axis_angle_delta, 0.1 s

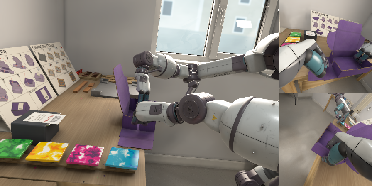R 754 -102 867, 1 -3 -100, 1 100 -3, 4, tips 22 44 153, 29 70 154, 6 68 153. L 749 175 915, 6 -70 -72, -100 1 -9, 0, tips 33 -55 103, 26 -61 154, 9 -54 95. Base. Camera 798 867 1227, -2 -96 -28, -99 -1 10

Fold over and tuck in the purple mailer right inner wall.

right position: 0.0 0.0 0.4; rotation: -0.50 -0.60 -0.63 0.1; gripper: 0.0; thumb: 0.0 1.3 -0.4; index: 0.0 -0.5 -0.2; middle: 0.0 -0.8 -0.3
left position: -0.2 -0.3 0.6; rotation: 0.36 -0.50 -0.79 5.7; thumb: -0.2 0.1 -0.2; index: 0.0 0.2 0.0; middle: 0.0 0.0 -0.2
